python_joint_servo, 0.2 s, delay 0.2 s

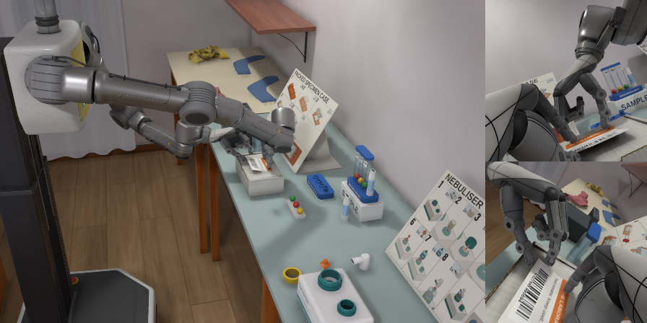R joints 81 16 -125 35 0 52 83, 716 24 81, -5 1 -100, -3 100 1, 32, tips 13 17 134, 16 84 136, 7 47 80, -11 43 71. L joints 17 24 -49 95 -48 -41 97, 648 61 94, 63 -28 -72, -76 -7 -64, 7, tips 16 -33 135, 17 -66 136, 7 -47 80, -11 -44 71. Torso joints 797. Base. Camera 410 -1562 965, 12 87 -48, 99 -14 0
right.servo_j([1.411, 0.286, -2.183, 0.608, -0.005, 0.913, 1.457])
right.gripper.move(0.032)
right.move_thumb(0.013, 0.017, 0.134)
right.move_index(0.016, 0.084, 0.136)
right.move_middle(0.007, 0.047, 0.080)
right.move_ring(-0.011, 0.043, 0.071)
left.servo_j([0.290, 0.421, -0.858, 1.664, -0.846, -0.716, 1.692])
left.gripper.move(0.007)
left.move_thumb(0.016, -0.033, 0.135)
left.move_index(0.017, -0.066, 0.136)
left.move_middle(0.007, -0.047, 0.080)
left.move_ring(-0.011, -0.044, 0.071)
torso.move(0.797)
base.move(0.000, 0.000, 0.000)

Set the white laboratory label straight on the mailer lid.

right.servo_j([1.396, 0.278, -2.181, 0.587, 0.002, 0.923, 1.443])
right.move_middle(0.006, 0.047, 0.079)
left.servo_j([0.238, 0.514, -0.861, 1.853, -0.771, -0.787, 1.617])
left.gripper.move(0.005)
left.move_thumb(0.016, -0.035, 0.135)
left.move_ring(-0.011, -0.043, 0.070)
